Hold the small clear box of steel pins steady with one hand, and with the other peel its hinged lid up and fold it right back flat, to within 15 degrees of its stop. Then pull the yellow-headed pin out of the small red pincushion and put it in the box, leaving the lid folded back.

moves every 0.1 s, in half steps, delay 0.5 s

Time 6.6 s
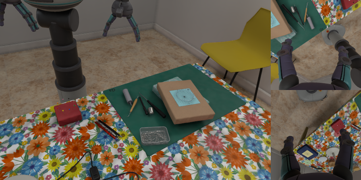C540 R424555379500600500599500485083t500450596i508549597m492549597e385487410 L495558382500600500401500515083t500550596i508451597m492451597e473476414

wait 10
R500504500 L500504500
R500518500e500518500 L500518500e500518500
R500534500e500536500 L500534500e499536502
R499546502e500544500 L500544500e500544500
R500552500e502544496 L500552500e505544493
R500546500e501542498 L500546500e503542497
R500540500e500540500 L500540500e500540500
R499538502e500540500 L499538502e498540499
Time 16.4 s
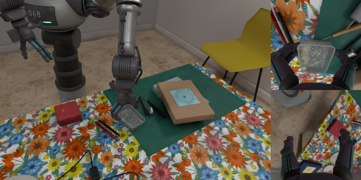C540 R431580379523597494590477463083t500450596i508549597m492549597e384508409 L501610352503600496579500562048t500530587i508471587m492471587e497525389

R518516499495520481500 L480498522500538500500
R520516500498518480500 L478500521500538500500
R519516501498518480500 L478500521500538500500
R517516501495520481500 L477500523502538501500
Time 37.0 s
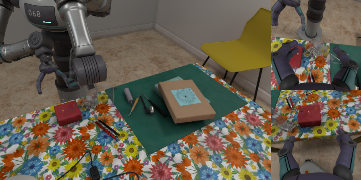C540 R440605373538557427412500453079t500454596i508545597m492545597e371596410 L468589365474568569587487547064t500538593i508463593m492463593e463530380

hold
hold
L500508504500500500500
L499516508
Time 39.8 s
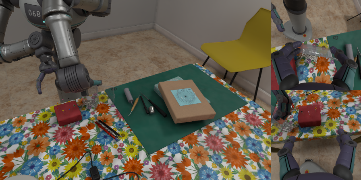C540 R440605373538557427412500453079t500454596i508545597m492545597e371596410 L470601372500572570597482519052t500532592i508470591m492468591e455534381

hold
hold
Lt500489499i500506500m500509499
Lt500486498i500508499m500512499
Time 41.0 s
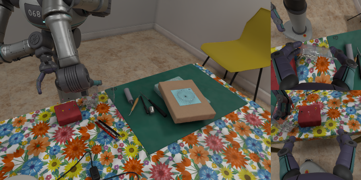C540 R440605373538557427412500453079t500454596i508545597m492545597e371596410 L470601372500572570597482519050t500531592i508471591m492468591e455534381

hold
hold
hold
hold
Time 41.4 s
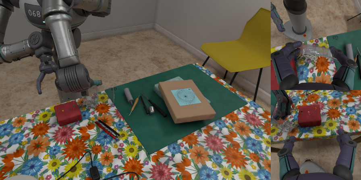C540 R440605373538557427412500453079t500454596i508545597m492545597e371596410 L470601372500572570597482519050t500531593i508471591m492468591e455534381

L500500506492502499500
L499500513483502499500
L497498516475500498500
L499500519471500496500e484454528
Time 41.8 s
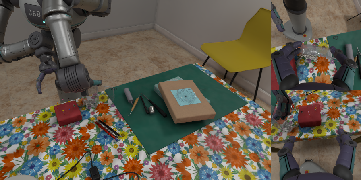C540 R440605373538557427412500453079t500454596i508545597m492545597e371596410 L470601372500572570597482519050t500531593i508471591m492468591e455534381

L497502523467500497500
L497502523464500498500
L499504523462500497500
L499508523463500495500
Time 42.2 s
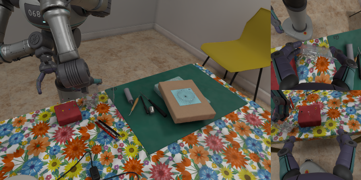C540 R440605373538557427412500453079t500454596i508545597m492545597e371596410 L470601373500578563597483520050t500531593i508471591m492468591e453531383

L497506523465500496500
L498504521465500496500
L499498517469500496500
L501488513477500497500
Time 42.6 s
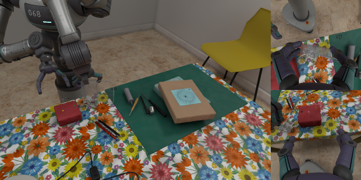C540 R440605373538557427412500453079t500454596i508545597m492545597e371596410 L469602378502591541596487524050t500531593i508471591m492468591e449521389

L501484507487500499500
L499484502
L500490500
L500496500
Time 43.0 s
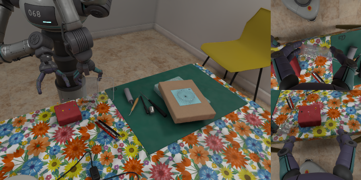C540 R440605373538557427412500453079t500454596i508545597m492545597e371596410 L469603382505599516596490527050t500531593i508471591m492468591e448513396

L500498500
hold
hold
hold
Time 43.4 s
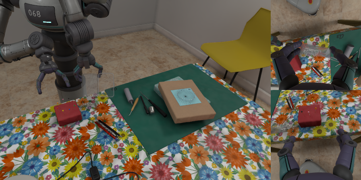C540 R440605373538557427412500453079t500454596i508545597m492545597e371596410 L469600383506600508596492527050t500531593i508471591m492468591e449508401

hold
hold
L504500495496496498500
L508500491494492498500
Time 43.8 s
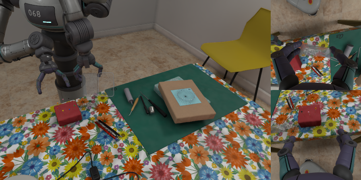C540 R440605373538557427412500453079t500454596i508545597m492545597e371596410 L469599383506600508596492527050t500531593i508471591m492468591e449508401

L512500488493488495500
L516500483492486494500e506502496
L521500476490484493500e508504492
L527500472489482491500e503508488
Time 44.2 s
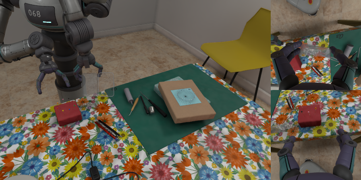C540 R440605373538557427412500453079t500454596i508545597m492545597e371596410 L469599383506600507596492528050t500531593i508471591m492468591e449508401

L531500468487480490500
L536502461487476490500
L542504457485474489500
L544506453484474487500
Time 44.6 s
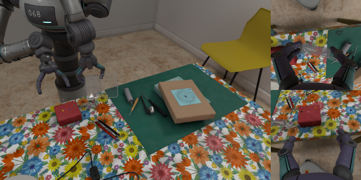C540 R440605373538557427412500453079t500454596i508545597m492545597e371596410 L472600380510600502592490537050t500531593i508471591m492468591e450509401

L548506449484472487500
L551508446482470486500
L551510446482470486500
L551512446482470486500
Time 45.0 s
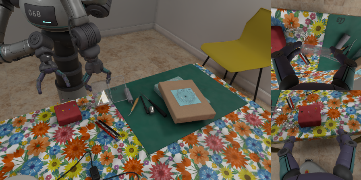C540 R440605373538557427412500453079t500454596i508545597m492545597e371596410 L481600370518598494582488555050t500531593i508471591m492468591e451513396

L549514447482470486500
L547516450481470488500
L541518454481472488500
L536518461484472487500
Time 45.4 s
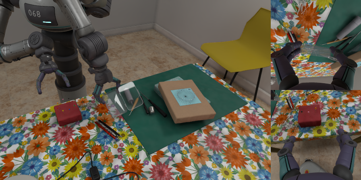C540 R440605373538557427412500453079t500454596i508545597m492545597e371596410 L490602360529595488569488571050t500531593i508471591m492468591e450518391

L531518468486474487500
L527520472485476489500
L520520478487478490500
L516518483489480491500
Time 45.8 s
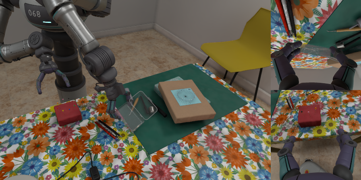C540 R440605373538557427412500453079t500454596i508545597m492545597e371596410 L501605349541590483550493586050t500531593i508471591m492468591e450530384

L512516488489484491500
L508516491490486493500
L505512493493488495500
L503510497495492496500
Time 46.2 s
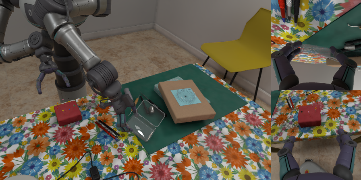C540 R440605373538557427412500453079t500454596i508545597m492545597e371596410 L508609342552584483532500595050t500531593i508471591m492468591e449543381

L502506501497496497500
hold
hold
L500502500
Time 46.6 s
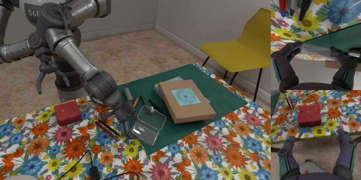C540 R440605373538557427412500453079t500454596i508545597m492545597e371596410 L510613339559579484520505598050t500531593i508471591m492468591e449553380

L500506500t500489498i500506500m500509499
Lt500496500i500502500m500503500
Lt500500501i500500501m500500501
Lt500501501i500500501m500499501
